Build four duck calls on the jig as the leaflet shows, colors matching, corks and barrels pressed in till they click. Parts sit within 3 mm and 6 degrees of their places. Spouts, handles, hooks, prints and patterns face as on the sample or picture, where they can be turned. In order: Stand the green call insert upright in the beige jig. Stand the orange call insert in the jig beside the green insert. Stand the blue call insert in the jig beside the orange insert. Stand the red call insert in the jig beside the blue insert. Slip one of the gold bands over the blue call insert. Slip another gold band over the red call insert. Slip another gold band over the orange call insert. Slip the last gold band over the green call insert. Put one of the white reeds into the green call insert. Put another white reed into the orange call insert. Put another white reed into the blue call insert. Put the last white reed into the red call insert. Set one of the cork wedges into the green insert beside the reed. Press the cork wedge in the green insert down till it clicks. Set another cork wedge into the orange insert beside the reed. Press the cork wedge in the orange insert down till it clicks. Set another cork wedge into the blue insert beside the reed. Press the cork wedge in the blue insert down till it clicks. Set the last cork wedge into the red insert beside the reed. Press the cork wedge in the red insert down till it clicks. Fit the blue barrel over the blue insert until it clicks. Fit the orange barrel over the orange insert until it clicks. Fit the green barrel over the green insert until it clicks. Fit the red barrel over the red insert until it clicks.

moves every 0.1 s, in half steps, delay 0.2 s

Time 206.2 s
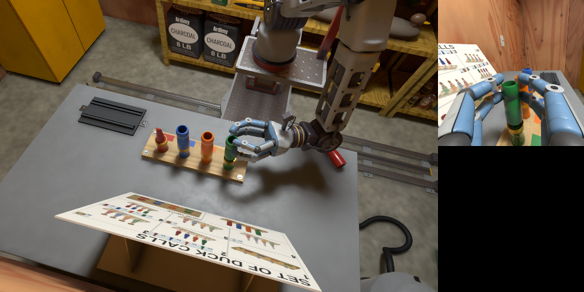C558 R520644343401495484484511598021t519482646i518519647m482522647r482478647e576557385

R500508500t500505500i500495500r500502499
R500510500t500502500i500497500m500498499
R500514500t500502499i500495498m500493498r500508498
R500520500501500499500t500504497i500490495m500488496r500514496
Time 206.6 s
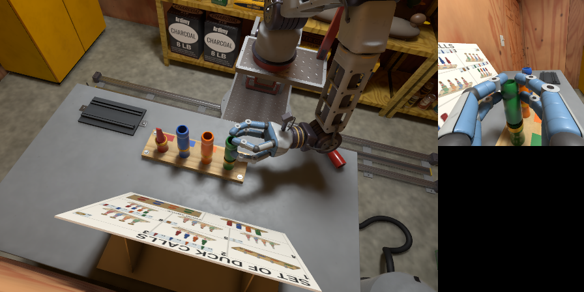C558 R520645343401495484484511598010t519488646i518514647m482522647r482476647e576558384

R500524500t500506497i500487494m500485495r500517495
R500528500
R500532500
R499528499
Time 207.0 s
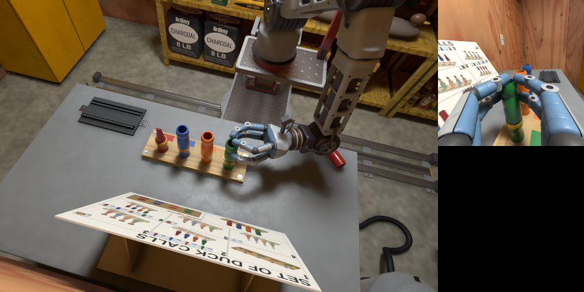C558 R520648344401495484484511598003t519492644i518511645m482519646r482475647e577560383

R497526497i500489496
R497518497
R497508497
R497500497
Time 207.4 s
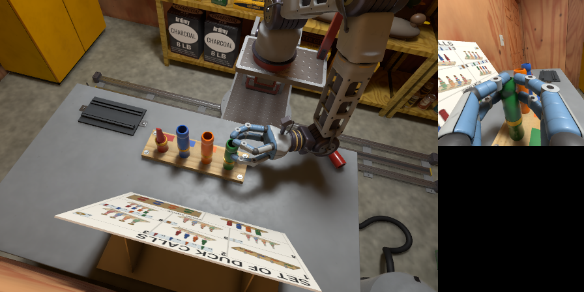C558 R520649344401494485484512598005t521491645i518512645m482519646r482475648e577562381

R497492497i500489496m500488496
R497492500t499498500i500496498m500493498r500513496
Rt499488501i500508500m500502499r500504498
Rt499481502i500516501m500508500r500498499
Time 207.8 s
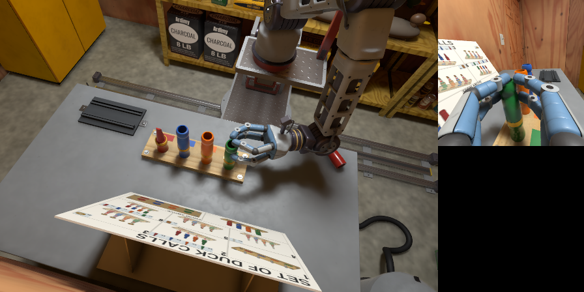C558 R520648343401496484484511598004t519492644i518511645m482519646r482475648e577560382

Rt499482502i500517501m500509500r500498499
Rt500488501i500512501m500507501r500496500
Rt500496500i500505500m500503500r500498500
Rt500501500i500501500
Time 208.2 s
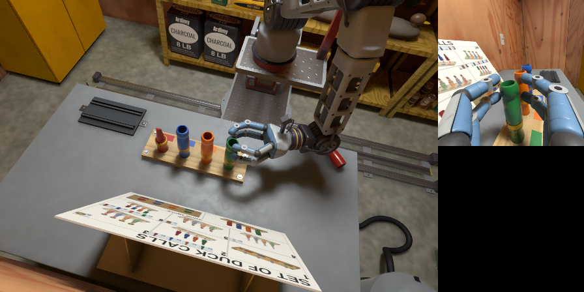C558 R519648343401496484484510598038t518473647i518526646m482527646r482473646e577560383

Rt500502500
Rt500501500i500499500
hold
hold
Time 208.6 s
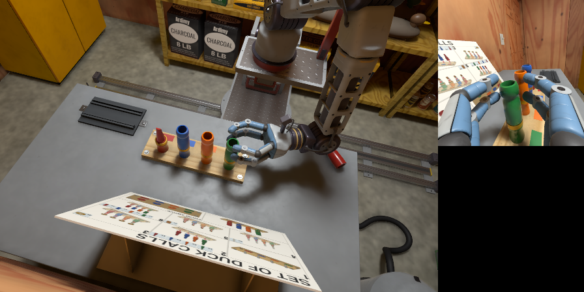C558 R520648343401496484484510598041t518472646i518529646m482528646r482472647e577560383

R507490502497500497500
R520478504492500488500
R545478511483498469500
R568488517474500453500
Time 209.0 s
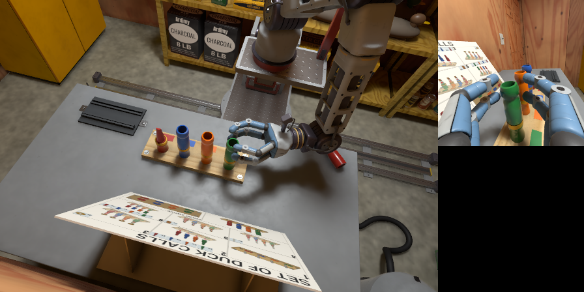C558 R521646344401497484484512598040t518472646i518528646m482528646r482472647e577559384

R591498521467504439500
R602510524461508430500
R606518526460514426500
R606526526463518423500
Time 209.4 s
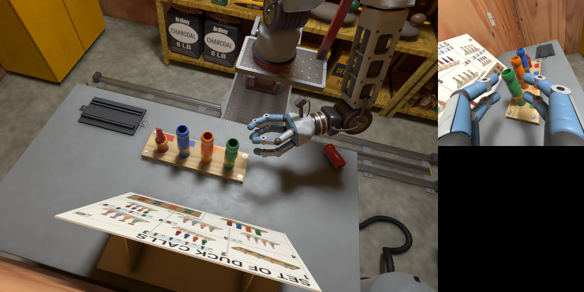C558 R536645347406529483494536593040t518472646i518528646m482528646r482472647e582545399

R605528524466524423500
R605530524472528423500
R605534524476532422500
R603534526479536422500
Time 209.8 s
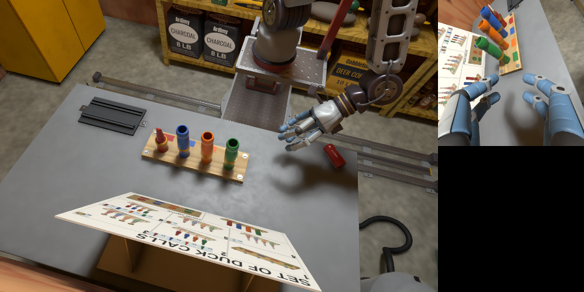C558 R560652353431570481532553579040t518472646i518528646m482529646r482472647e582533416

R601538526485540423500
R599538524492540424500
R588538521495536432500
R574534517499532442500
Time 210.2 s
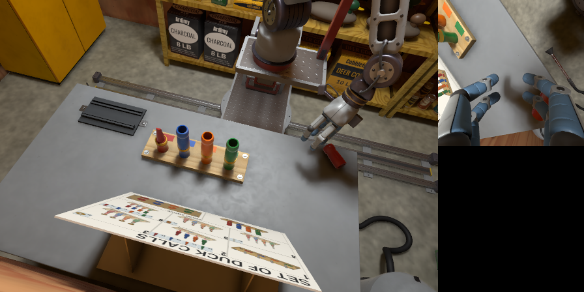C558 R583660358472594482575533557040t518472646i518528646m482529646r482472647e579528426

R550528511501522459500
R528522507501514477500
R511514503501506489500
hold
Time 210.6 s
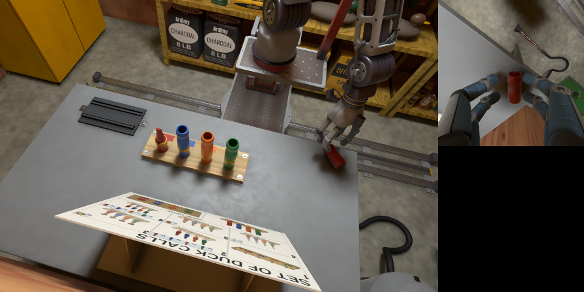C558 R598666361504598483592503539040t518472646i518528646m482529646r482472647e577528426

R499502501501500499500
hold
hold
R500500500
